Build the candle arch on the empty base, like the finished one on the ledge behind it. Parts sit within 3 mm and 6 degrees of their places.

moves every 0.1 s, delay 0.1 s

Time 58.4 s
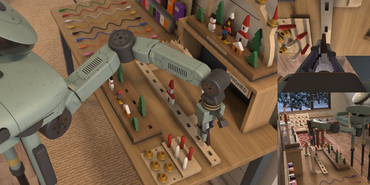C544 R557726436501600500590499543011e484668486

R461494543
R461497543
R460498544
R460499543
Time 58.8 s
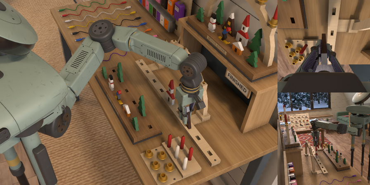C544 R541723454501600500590499543011e466666499

R460500544
R459501544
R459501543
R460502541
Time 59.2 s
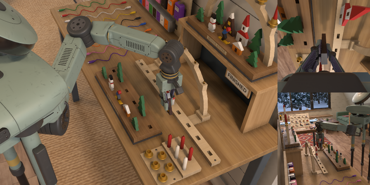C544 R525723471501600500590499543011e444667508

R459503541
R458504542
R459504540
R458506539
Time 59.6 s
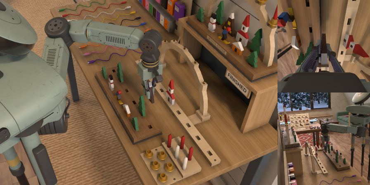C544 R507725488501600500590499543011e422671511

R458508538
R460509536
R466509530
R475509522
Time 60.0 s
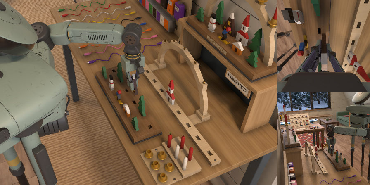C544 R491728503501600500590499543011e402675509

R484508514
R493505506
hold
R500500500
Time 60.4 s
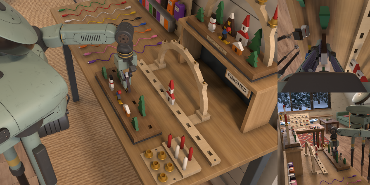C544 R485730508501600500590499543011e395678507

hold
hold
R500502500
R500504501
R500506501
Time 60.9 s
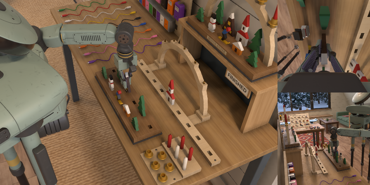C544 R485731508501600500590499543011e395678507

R500506500
R500505500
R500505500
R500505500
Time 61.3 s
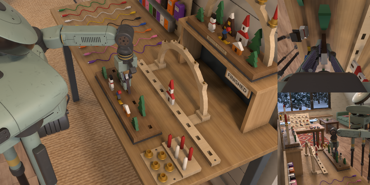C544 R485733508501600500590499543011e395679507

R500506500
hold
hold
hold
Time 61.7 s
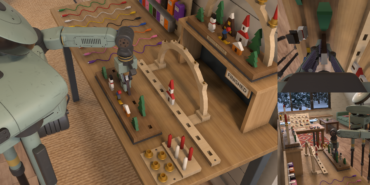C544 R485735508500600500590499543011e394680507

R500500500500500500510
R500500500500500500507
hold
hold
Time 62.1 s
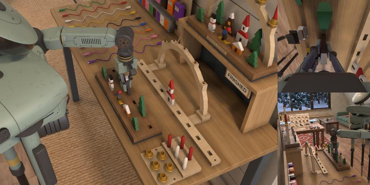C544 R485735508501600500590499543014e394680507

R501499499500500500510
R505492492
R509485484
R511479476
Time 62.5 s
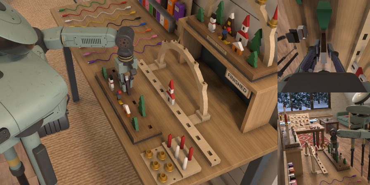C544 R485735508501600500590499543022e395680508

R513475472
R520473473
R530473479
R540473486
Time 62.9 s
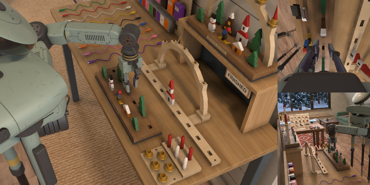C544 R491724497501600501590499543028e402673508

R546475492
R551477497
R552481501
R550486504
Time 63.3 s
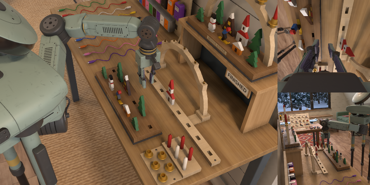C544 R510714493500600500590500543028e422666509

R546491506
R539496507
R529501506
R516502504
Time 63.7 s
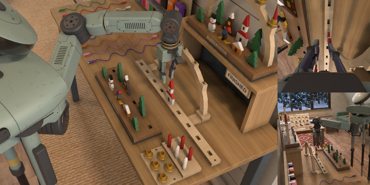C544 R529709495500600500590500543028e440664507

hold
R500500501
hold
R500502500
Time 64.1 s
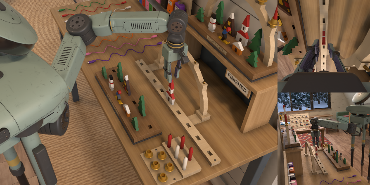C544 R533710496500600500590500543028e444664506

R500510500
R501521501
R501533501
R500541500500500500491
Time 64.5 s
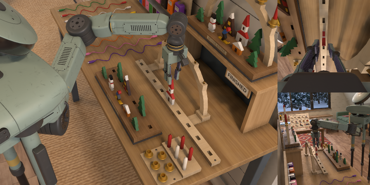C544 R533714496501600500590499543028e444666507

R499541500
R499537500
R500527500
R501516499499500500481
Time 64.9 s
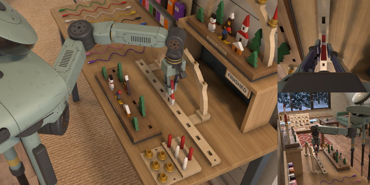C544 R533730496500600500590500543019e443674510

R500508500
R500504500
hold
hold
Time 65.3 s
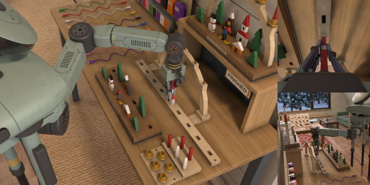C544 R533734496500600499590500543011e443676510

hold
R500501501
R500496501
R500489500
